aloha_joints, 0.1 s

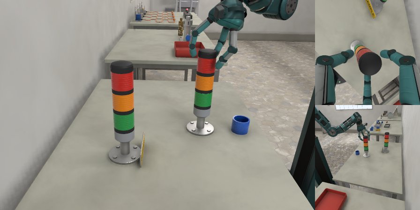R joints -42 22 97 31 -101 97, 411 345 235, 32 7 -94, 63 -76 16, 71, tips 0 -46 153, 38 22 153, -36 21 153. Torso joints 812. Base. Camera 419 1091 424, 16 -89 -42, -98 -19 2
[-0.741, 0.392, 1.699, 0.540, -1.767, 1.685, 0.48, 0.000, -0.046, 0.153, 0.038, 0.022, 0.153, -0.036, 0.021, 0.153, 0.812, 0.000, 0.000, 0.000]

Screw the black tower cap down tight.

[-0.703, 0.483, 1.583, 0.633, -1.856, 1.715, 0.40, 0.000, -0.040, 0.152, 0.030, 0.017, 0.151, -0.028, 0.017, 0.151, 0.812, 0.000, 0.000, 0.000]
